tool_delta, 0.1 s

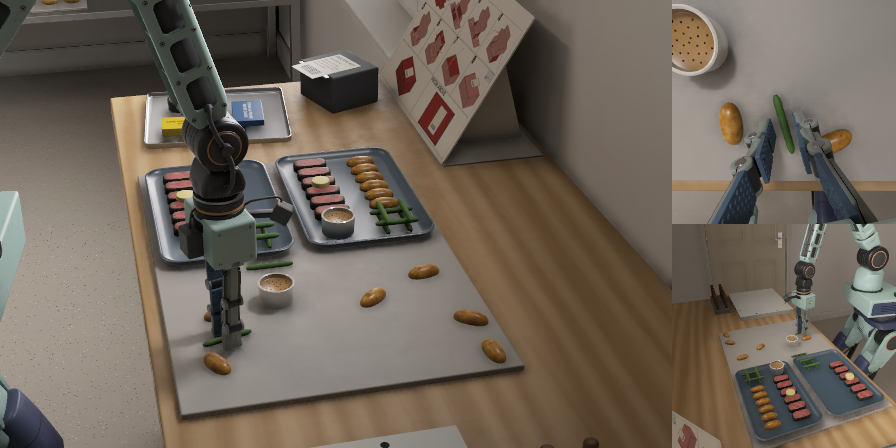R -144 863 1233, 0 100 0, 48 0 -88, 23. Base. Camera 894, 0 50 87, 100 0 0

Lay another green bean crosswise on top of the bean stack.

R499500500500500500485 B500500500
